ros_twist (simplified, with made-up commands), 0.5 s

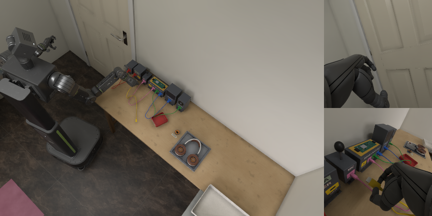R 501 -448 91, 36 2 -93, -10 -99 -6, 3, tips 16 28 90, 15 50 91, 5 38 52, -9 36 47, -18 36 43. L 484 267 206, 62 -24 -75, -76 -42 -50, 35, tips 13 -7 93, 13 -72 94, 5 -37 63, -8 -34 55, -18 -33 50. Base. Camera -432 -1010 1700, 45 14 -88, 42 -90 7

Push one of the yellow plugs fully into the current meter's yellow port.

right_twist: {linear: {x: 0.101, y: 0.041, z: -0.102}, angular: {x: 0.02, y: 0.08, z: -0.09}}
right_gripper: {position: 0.000}
right_thumb: {thumb_x: 0.000, thumb_y: 0.000, thumb_z: 0.000}
right_index: {index_x: 0.000, index_y: 0.000, index_z: 0.000}
right_middle: {middle_x: 0.000, middle_y: 0.000, middle_z: 0.000}
right_ring: {ring_x: 0.000, ring_y: 0.000, ring_z: 0.000}
right_little: {little_x: 0.000, little_y: 0.000, little_z: 0.000}
left_twist: {linear: {x: 0.000, y: 0.001, z: 0.000}, angular: {x: 0.00, y: 0.00, z: 0.00}}
left_gripper: {position: 0.034}
left_thumb: {thumb_x: 0.000, thumb_y: 0.000, thumb_z: 0.000}
left_index: {index_x: 0.000, index_y: 0.000, index_z: 0.000}
left_middle: {middle_x: 0.000, middle_y: 0.000, middle_z: 0.000}
left_ring: {ring_x: 0.000, ring_y: 0.000, ring_z: 0.000}
left_little: {little_x: 0.000, little_y: 0.000, little_z: 0.000}
cmd_vel: {linear: {x: 0.000, y: 0.000}, angular: {z: 0.000}}
